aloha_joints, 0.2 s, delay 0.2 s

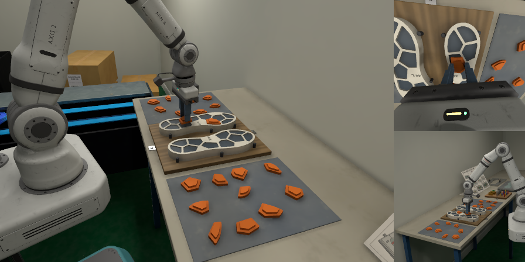R joints 2 17 123 6 36 4, 492 0 59, 6 6 -100, 18 98 7, 26. Torso joints 464. Base. Camera 27 -656 456, 54 68 -50, 79 -61 2
[0.034, 0.297, 2.154, 0.110, 0.635, 0.063, 0.23, 0.464, 0.000, 0.000, 0.000]

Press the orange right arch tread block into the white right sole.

[0.038, 0.295, 2.158, 0.111, 0.627, 0.037, 0.20, 0.464, 0.000, 0.000, 0.000]
